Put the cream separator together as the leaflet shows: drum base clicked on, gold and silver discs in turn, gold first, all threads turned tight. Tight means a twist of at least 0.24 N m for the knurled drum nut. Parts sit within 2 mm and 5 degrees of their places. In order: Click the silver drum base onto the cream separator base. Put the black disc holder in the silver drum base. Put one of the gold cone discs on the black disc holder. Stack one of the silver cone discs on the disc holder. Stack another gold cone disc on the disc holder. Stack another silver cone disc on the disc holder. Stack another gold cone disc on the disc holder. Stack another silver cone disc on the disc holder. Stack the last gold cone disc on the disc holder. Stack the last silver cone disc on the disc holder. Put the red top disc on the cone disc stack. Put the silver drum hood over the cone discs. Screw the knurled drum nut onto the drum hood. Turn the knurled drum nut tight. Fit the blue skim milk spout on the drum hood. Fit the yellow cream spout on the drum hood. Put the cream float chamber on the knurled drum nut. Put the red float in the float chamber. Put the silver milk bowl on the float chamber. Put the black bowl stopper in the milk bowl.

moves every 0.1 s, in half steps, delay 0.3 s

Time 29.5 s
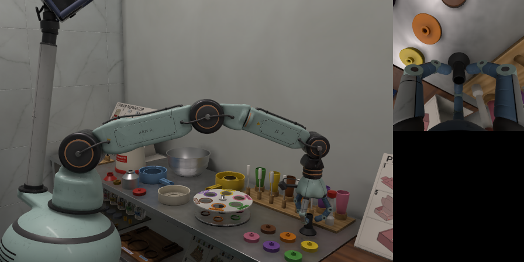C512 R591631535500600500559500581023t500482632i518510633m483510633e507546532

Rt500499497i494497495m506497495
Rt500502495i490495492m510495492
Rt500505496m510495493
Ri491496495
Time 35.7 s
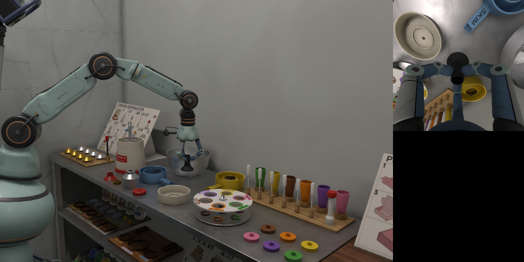C512 R491608627500600500554500584018t500481631i515506631m485506631e411514613

hold
hold
hold
hold
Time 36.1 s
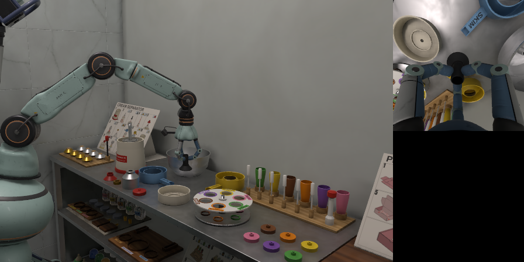C512 R489608629500600500554500584018t500481631i515506631m485506631e410514614

R490494510
R476484522
R458472540
R444462556
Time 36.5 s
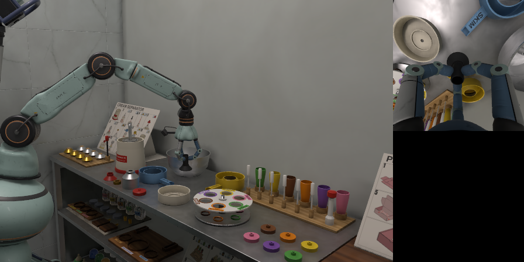C512 R489608629500600500554500584018t500481631i515506631m485506631e409513614

R436458564
R432458564
R430456566500498502500
R432456566
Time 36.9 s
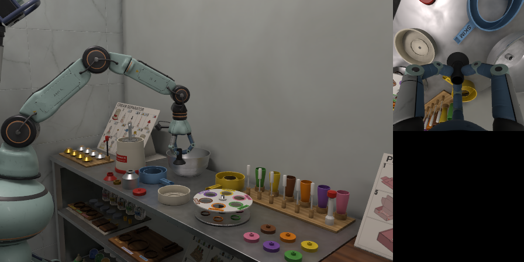C512 R481603637500600500554500584018t500481631i515506631m486506631e403507617

R434456564
R434456566
R434456566
R432456566t500506497i493495495m506495496
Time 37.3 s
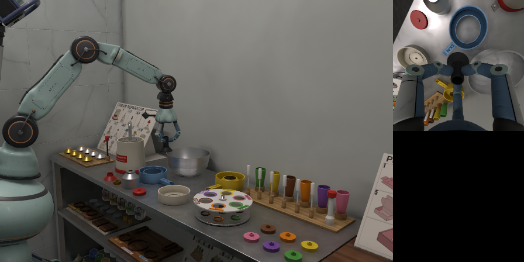C512 R464592653500600500553500585018t500481631i515506631m486506631e388497621

R432456566500498500500
R432456564
R434456564
R434456566
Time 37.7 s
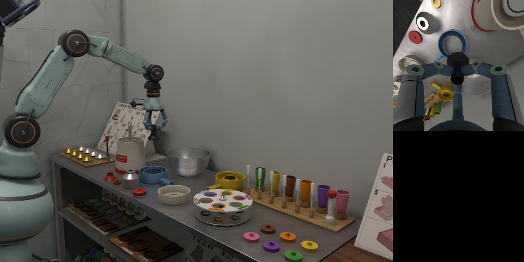C512 R449582668500600500553500585018t500481631i515506631m485506631e378492623

R434456566
R434460566
R436468562
R446478552
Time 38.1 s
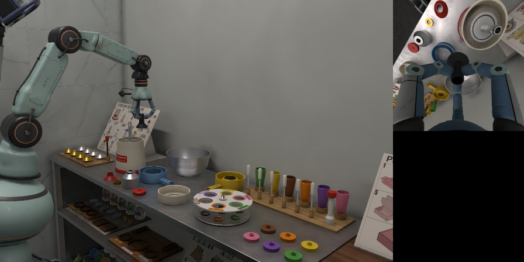C512 R434572682501600499552500585018t500481631i515506631m485506631e371489625

R464498536
R482516518
R494518506
R498510502502498500500
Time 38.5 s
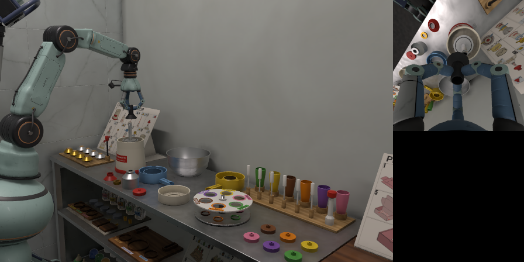C512 R421566694500600499552500585018t500481631i515506631m485506631e368489627

hold
hold
hold
hold
